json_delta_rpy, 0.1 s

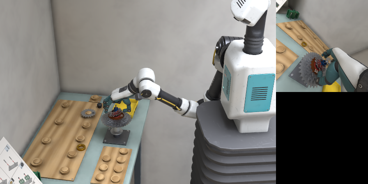R 469 -296 141, 10 -12 -99, 98 -16 12, 67, tips 16 17 107, 21 98 126, 4 100 125, -10 40 66, -21 39 60. Base. Camera 495 1291 1208, -6 -85 -52, -100 7 0

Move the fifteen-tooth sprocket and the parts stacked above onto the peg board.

{"arm": {"position": {"x": 1.0, "y": -0.1, "z": 0.1}}}
